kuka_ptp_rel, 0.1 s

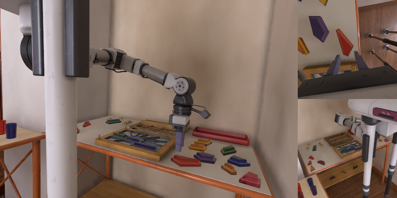R joints -6 98 105 120 91 73 -18, 503 -326 70, 0 0 -100, -100 8 0, 43. Torso joints 638. Base. Camera -113 -375 297, 96 28 -10, 29 -96 6

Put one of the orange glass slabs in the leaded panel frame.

PTP_REL {A1 0.76, A2 -0.36, A3 0.34, A4 -0.60, A5 0.31, A6 -0.13, A7 -0.24}
